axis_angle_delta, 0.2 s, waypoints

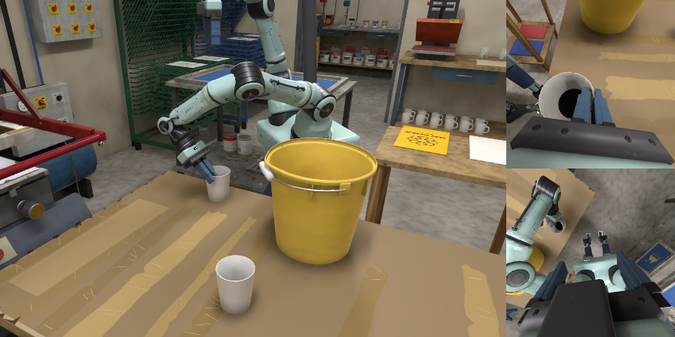R 297 20 498, 0 0 -100, 0 -100 0, 94. L 360 246 91, -49 49 -72, 76 64 -9, 10. Camera 589 1320 639, -30 -86 -42, -95 32 2

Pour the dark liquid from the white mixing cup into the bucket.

left position: 0.1 -0.1 1.7; rotation: 0.00 0.00 -1.00 1.0; gripper: 0.0
